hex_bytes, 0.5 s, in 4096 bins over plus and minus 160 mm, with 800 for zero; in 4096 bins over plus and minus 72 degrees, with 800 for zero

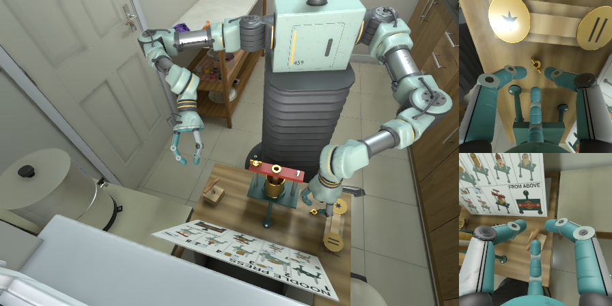R -165 554 431, 3 67 -74, -66 57 49, 33, tips 0 -24 147, 21 12 146, -21 12 146. L 233 708 337, 0 100 0, 22 0 -98, 31, tips 0 24 147, 21 -12 147, -21 -11 146. Base. Camera 774, -7 77 63, 100 8 0

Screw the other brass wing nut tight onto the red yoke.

80D8227FD8138047D2C58800800800800800800800800800804802801800800800C73800800800800800800800800800800800800
